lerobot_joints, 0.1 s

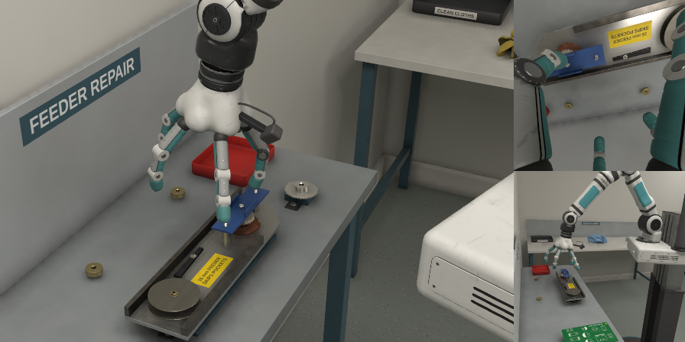R joints -16 26 114 0 29 -26, 570 143 148, 18 5 -98, 73 66 16, 133, tips 0 -73 147, 113 -36 129, 44 60 147, -44 61 147, -113 -37 129. Torso joints 816. Base. Camera -178 808 725, 60 -62 -50, -71 -70 2
{"j1.pos": -15.6, "j2.pos": 26.5, "j3.pos": 113.6, "j4.pos": 0.2, "j5.pos": 29.3, "j6.pos": -26.5, "grip.pos": 84, "thumb_x.pos": 0.0, "thumb_y.pos": -73.4, "thumb_z.pos": 146.7, "index_x.pos": 112.8, "index_y.pos": -36.5, "index_z.pos": 129.2, "middle_x.pos": 44.1, "middle_y.pos": 60.5, "middle_z.pos": 146.7, "ring_x.pos": -43.9, "ring_y.pos": 60.6, "ring_z.pos": 146.8, "little_x.pos": -112.7, "little_y.pos": -36.6, "little_z.pos": 129.2, "t1.pos": 815.9, "forward.pos": 0.0, "left.pos": 0.0, "turn_left.pos": 0.0}

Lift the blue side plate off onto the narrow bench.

{"j1.pos": -12.3, "j2.pos": 20.6, "j3.pos": 123.6, "j4.pos": -0.2, "j5.pos": 19.7, "j6.pos": -24.1, "grip.pos": 74, "thumb_x.pos": 0.0, "thumb_y.pos": -69.1, "thumb_z.pos": 146.7, "index_x.pos": 112.3, "index_y.pos": -36.4, "index_z.pos": 129.8, "middle_x.pos": 37.6, "middle_y.pos": 51.4, "middle_z.pos": 146.7, "ring_x.pos": -37.4, "ring_y.pos": 51.6, "ring_z.pos": 146.8, "little_x.pos": -113.0, "little_y.pos": -36.8, "little_z.pos": 128.9, "t1.pos": 815.8, "forward.pos": 0.0, "left.pos": 0.0, "turn_left.pos": 0.0}
